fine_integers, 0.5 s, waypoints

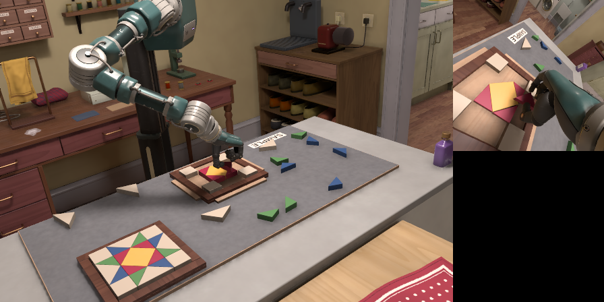R 310 -371 66, 0 1 -100, 59 80 1, 15, tips 17 25 107, 17 67 108, 7 44 69, -10 40 62, -22 40 56. Base. Camera 631 -1502 664, -25 87 -42, 97 23 -9
31033,-37108,6575,9839,29828,99,1517,1672,2516,10666,1718,6699,10800,652,4366,6931,-1000,4046,6186,-2154,3953,5612,0,0,0

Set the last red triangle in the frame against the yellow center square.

28137,-33094,6348,4406,31105,94,1244,1661,2566,10583,1736,6357,10682,650,4366,6921,-989,4066,6214,-2112,3945,5630,0,-2,-1
